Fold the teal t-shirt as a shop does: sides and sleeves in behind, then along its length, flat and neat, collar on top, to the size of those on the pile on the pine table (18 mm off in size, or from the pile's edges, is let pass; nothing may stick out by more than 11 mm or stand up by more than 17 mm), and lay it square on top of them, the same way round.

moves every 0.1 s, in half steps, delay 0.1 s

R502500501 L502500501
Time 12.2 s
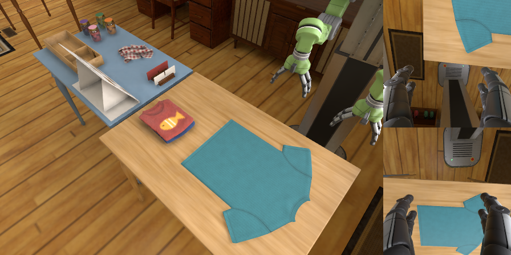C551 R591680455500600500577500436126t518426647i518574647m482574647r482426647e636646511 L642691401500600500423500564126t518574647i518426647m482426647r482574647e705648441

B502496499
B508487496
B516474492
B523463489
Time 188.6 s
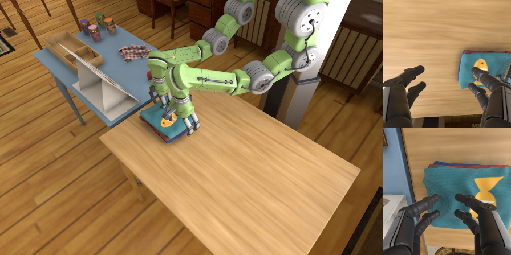C551 R447714468492600505571510430027t519479647i518522646m482522647r482478646e514659510 L475689413498600507429493570090t518554647i518448646m482449646r482552647e547649432

R506496518498500500500t500505500i500496500m500495500r500504500 L448504552t500497500i500505500m500505500r500495500
R506496518498500498500t500505500i500496500m500495500r500504500 L448506552t500496500i500505500m500505500r500495500
R508498518498500498500t500505500i500496500m500495500r500504500 L448508552t500496500i500505500m500505500r500495500
R508500518t500505500i500496500m500495500r500504500 L448510552502500504500t500496500i500505500m500505500r500495500
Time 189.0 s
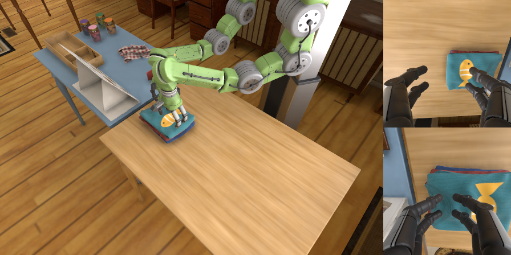C551 R448713472492600504571508430016t519486647i518518646m482516647r482482646e515661513 L463691424498600507429494570080t518550647i518454646m482455646r482546647e539649434

R508500518498500500500t500505500i500496500m500495500r500504500 L450510550t500496500i500505500m500505500r500495500
R506498518496500500500t500505500i500496500m500495500r500504500 L450510548t500496500i500505500m500505500r500495500
R506500516t500505500i500496500m500495500r500504500 L452514548t500496500i500505500m500505500r500495500
R506500516498500498500t500505500i500496500m500494500r500504500 L454516546t500496500i500505500m500505500r500495500
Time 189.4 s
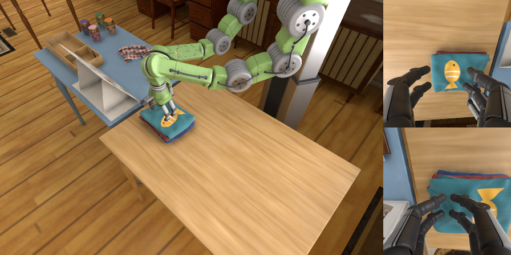C551 R449713475492600502571507430004t519493647i518513646m482509647r482488646e518663516 L451694436497600508429493570067t518544647i518461646m482461646r482540647e528649437

R506500514t500503500i500496500m500495500r500504500 L458518542t500495500i500505500m500505500r500495500
R506502514498500500500i500495500r500504500 L460520540t500495500i500505500m500505500r500495500
R504502512498500500500i500495500r500505500 L462522538t500495500i500505500m500505500r500495500
R504500510i500495500r500505500 L464522536502498504500t500495500i500505500m500505500r500495500
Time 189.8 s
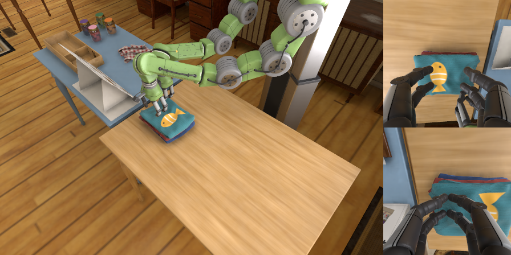C551 R450714478493600500571505430000t519495647i518509647m482505647r482491647e519664518 L442699445497600508429493570056t518538647i518467646m482467647r482534647e520648441

R504500510498500498500t500504498i500495498m500494497r500505498 L468524534t500495500i500505500m500505500r500495500
R504502510t500505498i500494497m500493497r500505497 L472526528t500495500i500505500m500505500r500495500
R504502508498500500500 L474526526t500495500i500505500m500505500r500495500
R504502506 L476528522t500495500i500505500m500505500r500495500
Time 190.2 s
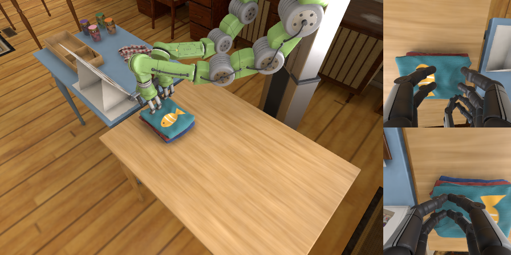C551 R450715480494600499571504430000t519496647i518508647m482505647r482492646e520664519 L435704452496600508429492570043t518532647i518472646m482473647r482528647e514646443

L480530520t500495500i500505500m500505500r500495500
R502502502 L484530518t500495500i500505500m500505500r500495500
R502506500t500503498 L486530514t500495500i500505500m500505500r500495500
R502510500i500495497 L488530512500500504500t500495500i500505500m500505500r500495500
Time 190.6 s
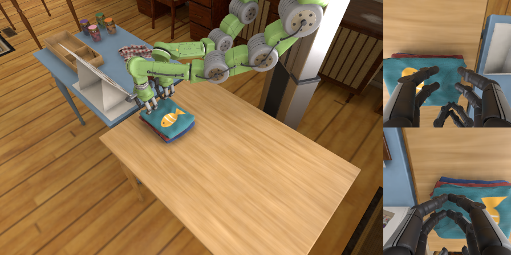C551 R450715481494600499571504430000t519496647i518508647m482505647r482492646e520665520 L431710456496600508429491569032t518526647i518478646m482478647r482523647e511645445

R502514500i500495498 L492528510t500495500i500505500m500505500r500495500
R502516500i500496498m500495497r500504498 L494528508t500495500i500505500m500505500r500495500
R502518500 L496528506t500495500i500505500m500505500r500495500
R502518500 L498528506t500495500i500505500m500505500r500495500
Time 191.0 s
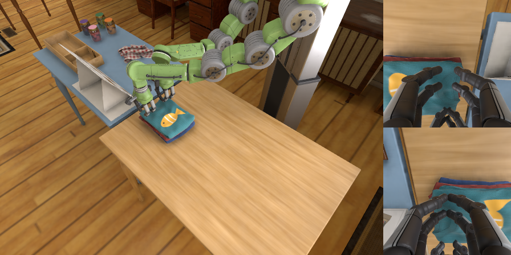C551 R450719481494600499571504430000t519495646i518508646m482504646r482492646e521666520 L428718458495600509429491569019t518519647i518484647m482484647r482517647e508644446

R504520500 L500526504t500495500i500505500m500505500r500495500
R504520500t500513493i500482491m500481490r500518491 L500524502t500495500i500505500m500505500r500495500
R502516500t500522487i500469481m500468480r500531481 L502522500t500495500i500505500m500505500r500495500
R502514500t500526483i500463474m500463473r500536475 L502516500502500502500t500495500i500505500m500505500r500494500
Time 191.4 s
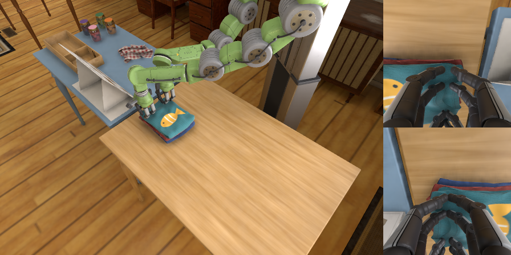C551 R450723480494600499571504430000t519497645i518507646m482503646r482493646e521666520 L428723458495600508429490569006t518512647i518490647m482490647r482511647e506643447

L504510500t500495500i500505500m500505500r500494500
R502502502t500526483r500536475 Lt500495500i500505500m500505500r500494500
Lt500495500i500505500m500506500r500494500
Rt500525484 Lt500495500i500506500m500506500r500493499
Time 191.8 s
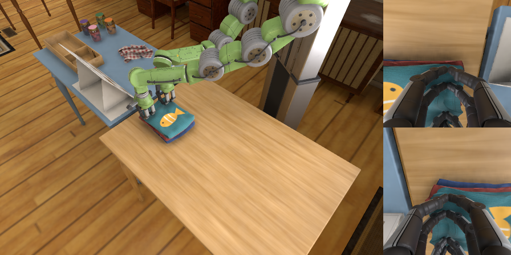C551 R450724481494600499571504430000t519498645i518507646m482502645r482493646e521667520 L428724458494599509429489569000t518507647i518494647m482495647r482506648e506643446

Lt500494500
R502502500 L502502502t500497499i500504498m500505498r500495498
L504504502t500488494i500519490m500520490r500480490
R500502500 L504504500t500478487i500533479m500533479r500466479
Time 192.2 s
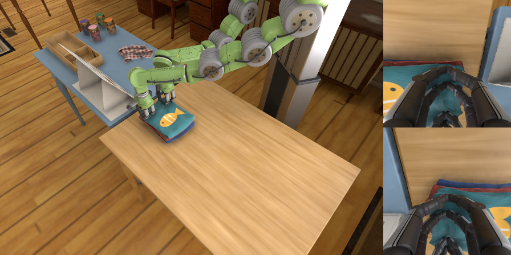C551 R450724480494600499571504430000t519498645i518507646m482502645r482493646e521667520 L428724458494599509429489569000t518505648i518494648m482495648r482506649e506643446

Lt500470481i500542469m500542468r500457468
Lt500471481
hold
hold
R502502502
R502504502
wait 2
R500502502 L502502502
R498504504 L500502504
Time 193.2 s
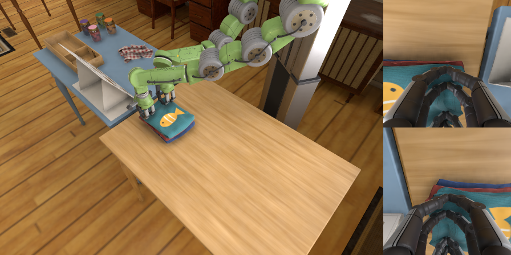C551 R450725481494600499571504430000t519498645i518507646m482502645r482493646e521667520 L428724458494599509429489569000t518504647i518495648m482496648r482505648e506643446

R498504504 L500502504
R496502506 L498502506
R496502508 L498502506
R494504508 L498502506
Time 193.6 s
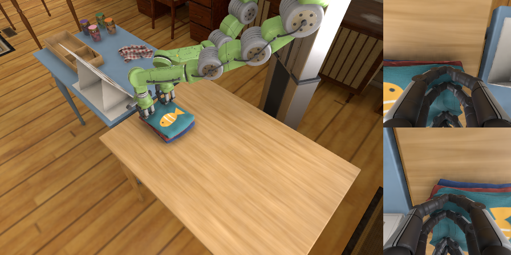C551 R450725481494600499571504430000t519498645i518507646m482502645r482493646e521666520 L427724459494599509429489569000t518504647i518495648m482496648r482505648e505642447

R494504508 L498502506
R494502508 L498502508e492496504
R494502508 L496502508
L498502506
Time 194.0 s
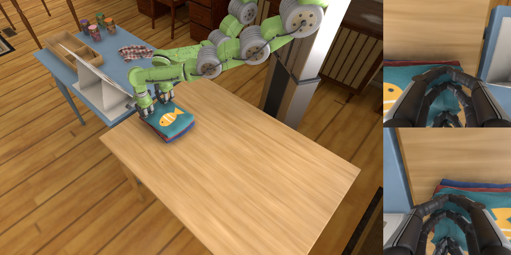C551 R449725482494600499571504430000t519498645i518507646m482502645r482493645e520666520 L426725460494599509429489569000t518504647i518495648m482496648r482505648e504641447

R496502506 L498502504
R496504506 L500502504
hold
L502502502
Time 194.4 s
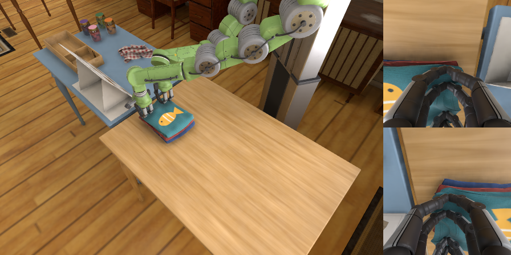C551 R448725483494600499571504430000t519498645i518507646m482502645r482493646e519667520 L425725461494599509429489569000t518504647i518495648m482496648r482505648e502639448

hold
hold
R500494502i500464476m500465475r500535476 L504494502t500473482i500541470m500541469r500459469
R500484502t500508495i500481489m500482489r500519490 L504484502t500490493i500523486m500523485r500477485
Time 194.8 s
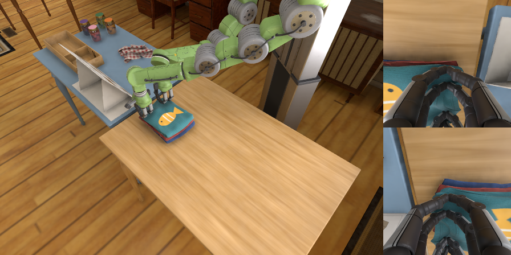C551 R448724483494600499571504430000t519498645i518507646m482502645r482493646e519666520 L425724461494599509429489569000t518504647i518495648m482496648r482505648e503640448

R500476502t500472504i500519503m500523503r500481503 L502474500t500526503i500482501m500482501r500518501
R502468502t500449502i500545502m500551502r500454502 L502466500t500548502i500451500m500456501r500544501
R504462500t500454502i500550502 L504460500t500544501m500449500r500550500
R504460500t500471497i500535498m500536498r500466498 L506460500t500529497i500463498m500462498r500538498
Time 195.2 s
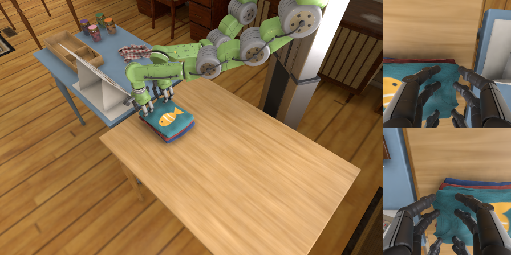C551 R447719483493600499571504430057t519461649i518534649m482533650r482466649e520666520 L425719461494599509429489569056t518539650i518467650m482470650r482531650e504641448

R504468500 L506468498r500518497
R504478502 L506478496m500493498r500507498
R504480502 L508482494i500497499
R506480504t500499500 L508478492
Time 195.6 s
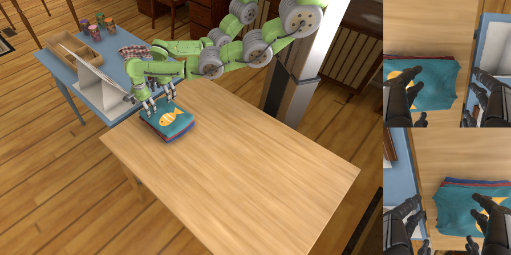C551 R448713484493600499571504430099t519443646i518557647m482557647r482443647e519665520 L426713460494599509429489569098t518557647i518443647m482443647r482557647e506642447

R510478504r500499500 L512478492
R512478506498500500500 L514476490
R512476506 L518476488498500498500
R514474506 L518476486
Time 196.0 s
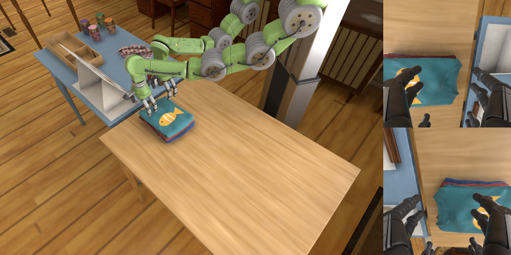C551 R450708485493600497571503430100t519442646i518558647m482557647r482442647e521664521 L428708458494599509429490569099t518557647i518442647m482442647r482558647e509644446

R514474508 L522476482
R516476510500500498500 L524476478
R520476512 L528476474
R522476512 L532474472
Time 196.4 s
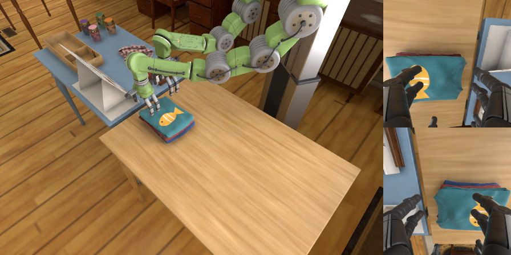C551 R453703487494600497571502430100t519442646i518558647m482557647r482442647e523663522 L433703453495599509429490569099t518557647i518442647m482442647r482558647e513646444

R524476514 L536474470
R528476516 L538476466
R530478516 L542478462498500496500
R530480518 L544480460
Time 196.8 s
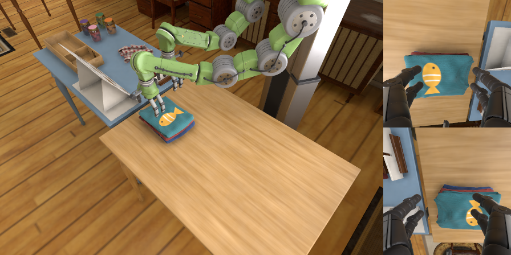C551 R459698490494600497571502430100t519442646i518558647m482557647r482442647e527663525 L441698446495600508429491569099t518557647i518442647m482442647r482558647e520649441

R532480520498500498500 L548480456
R536480520 L552482454
R538482520 L554484450
R540484522 L556484448
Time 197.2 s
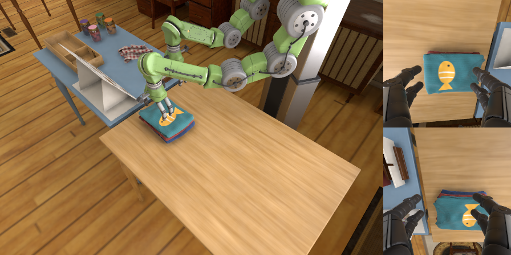C551 R465694493494600496571501430100t519442646i518558647m482557647r482442647e531662527 L449694438495600508429491569099t518557647i518442647m482442647r482558647e526650438

R540486522 L558486448
R540488524 L560488446
R540490524 L562490444
R542490524 L562490442498502496500
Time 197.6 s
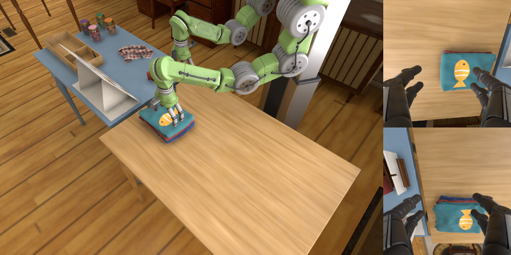C551 R474691499494600496571501430100t519442646i518558647m482557647r482442647e541660532 L463691425495600508429491569099t518557647i518442647m482442647r482558647e539651434

R542490524 L562490442
R542492526 L562492444
R540494524498500498500 L560494446
R540496522 L558496446
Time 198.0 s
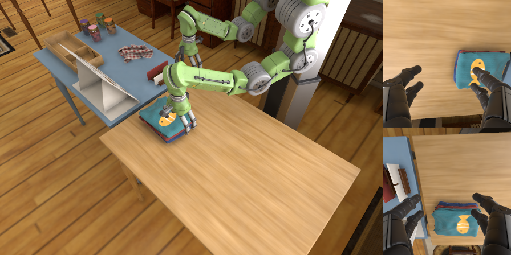C551 R483689504495600495571501430100t519442646i518558647m482557647r482442647e550659537 L476689413496600508429492570099t518557647i518442647m482442647r482558647e548650432

R538496522 L556496450
R534496522 L552496452
R532498520 L548498456
R528498516 L542498462
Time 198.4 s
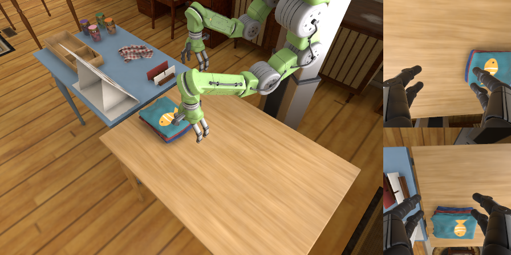C551 R489689508495600495571500430100t519442646i518558647m482557647r482442647e555659539 L485689403496600508429492570099t518557647i518442647m482442647r482558647e553649432

R518498510 L526498478
Re520460510 Le504480500
Le502484502
hold
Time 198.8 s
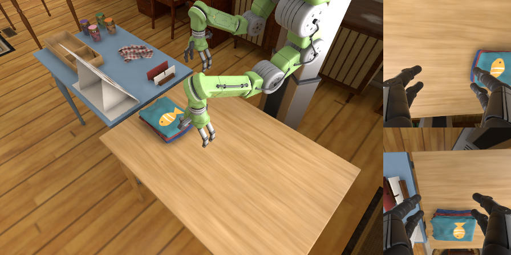C551 R492689509495600495571500430100t519442646i518558647m482558647r482442647e560655541 L490688399497600508429492570099t518557647i518442647m482442647r482558647e556648431

hold
L502500502
hold
hold
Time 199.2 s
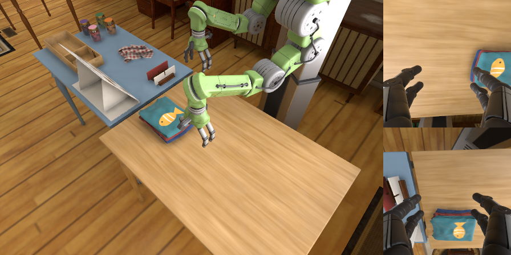C551 R492689509495600495571500430100t519442646i518558647m482558647r482442647e561653542 L490689399497600507429493570099t518557647i518442647m482442647r482558647e556647432

hold
hold
hold
hold
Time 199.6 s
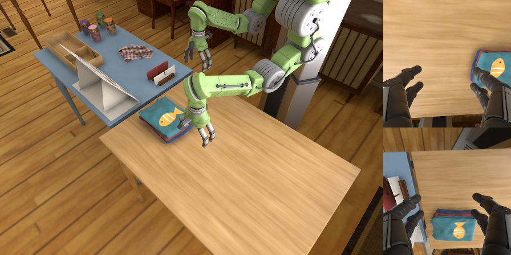C551 R492689509495600495571500430100t519442646i518558647m482558647r482442647e561653542 L490689399497600507429493570099t518557647i518442647m482442647r482558647e556647432

done
